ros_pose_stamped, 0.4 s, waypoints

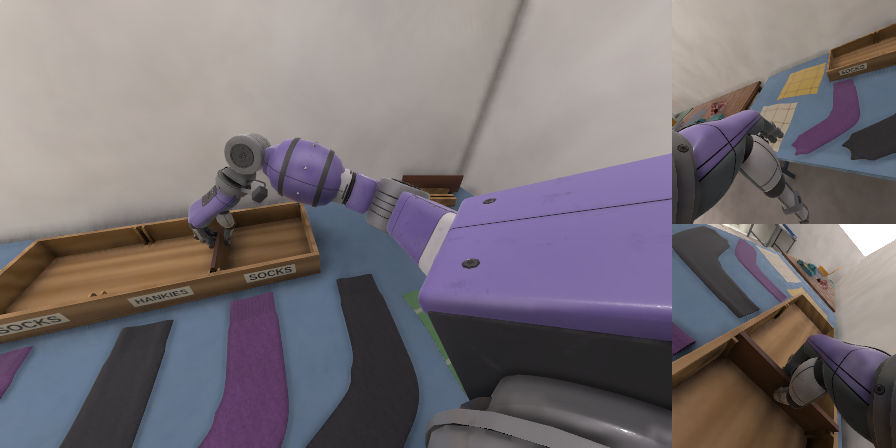R 603 -230 49, 12 -7 -99, 53 85 0, 5, tips 15 37 125, 21 57 126, 5 56 126, -12 54 121. L 393 418 214, 0 0 -100, -100 0 0, 96, tips 15 12 123, 21 -106 124, 4 -106 125, -13 -107 122. Base. Head -55 38. Camera 173 -71 396, 45 -65 -62, -82 -57 0
right_pose: {position: {x: 0.6025, y: -0.2299, z: 0.0487}, orientation: {x: 0.273, y: 0.960, z: -0.016, w: 0.066}}
right_gripper: {position: 0.0050}
right_thumb: {thumb_x: 0.0147, thumb_y: 0.0367, thumb_z: 0.1248}
right_index: {index_x: 0.0205, index_y: 0.0575, index_z: 0.1260}
right_middle: {middle_x: 0.0045, middle_y: 0.0559, middle_z: 0.1256}
right_ring: {ring_x: -0.0124, ring_y: 0.0538, ring_z: 0.1213}
left_pose: {position: {x: 0.3930, y: 0.4179, z: 0.2143}, orientation: {x: 0.707, y: -0.707, z: 0.000, w: 0.000}}
left_gripper: {position: 0.0960}
left_thumb: {thumb_x: 0.0150, thumb_y: 0.0120, thumb_z: 0.1231}
left_index: {index_x: 0.0211, index_y: -0.1057, index_z: 0.1242}
left_middle: {middle_x: 0.0040, middle_y: -0.1062, middle_z: 0.1253}
left_ring: {ring_x: -0.0125, ring_y: -0.1069, ring_z: 0.1215}
base: {forward: 0.0000, left: 0.0000, turn_left: 0.000}
head: {pan: -0.960, tilt: 0.664}

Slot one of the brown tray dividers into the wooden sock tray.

right_pose: {position: {x: 0.6025, y: -0.2300, z: 0.0485}, orientation: {x: 0.273, y: 0.960, z: -0.016, w: 0.066}}
right_gripper: {position: 0.0175}
right_thumb: {thumb_x: 0.0147, thumb_y: 0.0289, thumb_z: 0.1249}
right_index: {index_x: 0.0204, index_y: 0.0656, index_z: 0.1261}
right_middle: {middle_x: 0.0045, middle_y: 0.0643, middle_z: 0.1254}
right_ring: {ring_x: -0.0124, ring_y: 0.0634, ring_z: 0.1212}
left_pose: {position: {x: 0.3930, y: 0.4178, z: 0.2143}, orientation: {x: 0.707, y: -0.707, z: 0.000, w: 0.000}}
base: {forward: 0.0000, left: 0.0001, turn_left: 0.000}
